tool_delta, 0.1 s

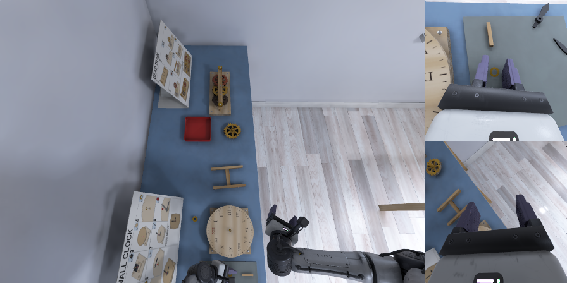R 267 750 -11, 38 64 66, 87 0 -50, 71. L 80 955 -259, 77 61 -20, -26 0 -97, 29. Base. Head 0 69. Camera 984, 0 93 36, 100 0 0

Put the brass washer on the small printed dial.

R500500500500500500500 L499500501500499500486 B500500500
